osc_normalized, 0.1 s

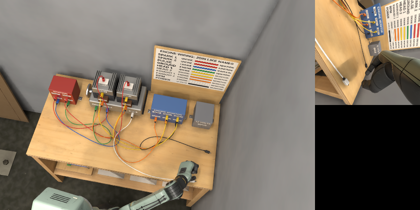R 505 -409 91, 19 -59 -78, 96 27 2, 9, tips 19 36 149, 21 76 150, 8 52 89, -13 48 79. Base. Camera 36 -247 1746, 43 8 -90, 30 -95 6

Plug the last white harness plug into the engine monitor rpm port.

[-0.037, -0.026, -0.075, 0.010, -0.009, -0.059, 0.85, 0.000, 0.000, 0.000, 0.000, 0.000, 0.000, 0.000, 0.000, 0.000, 0.000, 0.000, 0.000, 0.000, 0.000, 0.000]
